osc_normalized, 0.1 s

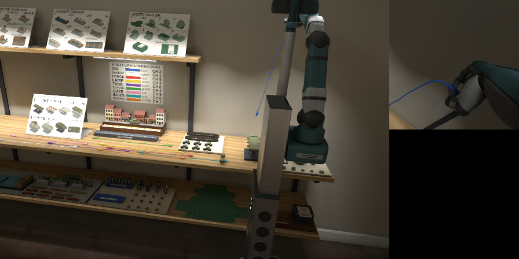R 4 581 729, -2 28 -96, -7 96 28, 1, tips 19 35 106, 19 56 108, 6 45 62. Base. Camera -282 -1367 822, -13 93 -35, 99 15 4

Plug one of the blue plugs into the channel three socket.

[0.000, 0.000, 0.000, 0.000, 0.000, 0.000, 1.00, 0.000, 0.000, 0.000, 0.000, 0.000, 0.000, 0.000, 0.000, 0.000, 0.000, 0.000, 0.000]
